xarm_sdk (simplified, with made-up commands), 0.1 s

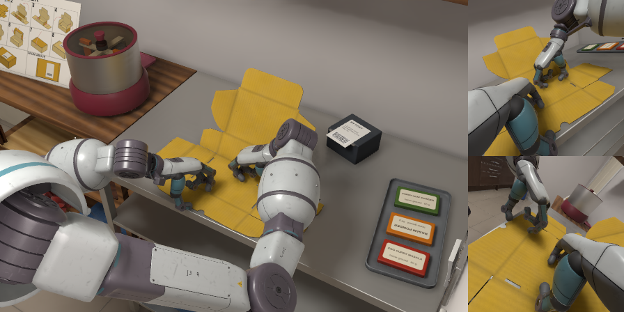R 730 -147 2, 1 3 -100, -5 100 3, 29, tips 24 24 133, 25 92 135, 9 54 93. L 592 -67 13, 10 -28 -96, -99 8 -13, 36, tips 24 -18 140, 23 -95 140, 8 -54 93. Base. Camera -144 -809 1085, 58 48 -66, 63 -78 -2
right.set_servo_cartesian([729.6, -147.5, 2.0, 178.4, 0.6, -177.2])
right.set_gripper_position(206)
right.move_thumb(23.9, 23.8, 133.2)
right.move_index(24.5, 91.5, 135.0)
right.move_middle(8.9, 54.3, 92.9)
left.set_servo_cartesian([591.5, -67.3, 12.6, -172.1, -15.3, -96.9])
left.set_gripper_position(260)
left.move_thumb(24.5, -18.0, 140.0)
left.move_index(23.4, -95.2, 139.8)
left.move_middle(8.3, -54.4, 92.9)
base.move(0.0, 0.0, 0.0)

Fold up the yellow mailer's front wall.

right.set_servo_cartesian([728.8, -148.3, -20.1, 178.4, 0.1, -177.2])
right.set_gripper_position(234)
right.move_thumb(24.8, 22.3, 135.7)
right.move_index(23.5, 95.5, 138.0)
right.move_middle(8.9, 54.4, 92.6)
left.set_servo_cartesian([598.2, -66.6, 20.4, -171.7, -13.3, -95.5])
left.set_gripper_position(153)
left.move_thumb(24.5, -23.0, 138.0)
left.move_index(23.1, -95.2, 139.9)
left.move_middle(8.3, -54.3, 92.2)
base.move(0.1, 0.0, 0.0)
